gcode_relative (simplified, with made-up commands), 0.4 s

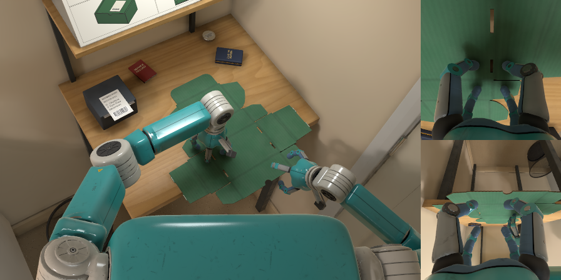R 388 -201 930, 54 34 -77, 9 89 45, 62, tips 0 -38 123, 38 0 123, 0 38 123, -38 0 123. L 482 3 879, 0 1 -100, -98 22 0, 57, tips 0 35 123, 36 0 123, 0 -35 123, -35 0 123. Base. Camera -149 93 2031, 50 -7 -87, -3 -100 6

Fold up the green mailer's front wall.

T2 G91 G1 X-0.5 Y0.5 Z-4.3 A0.3 B-0.2 C0.0 S56.9
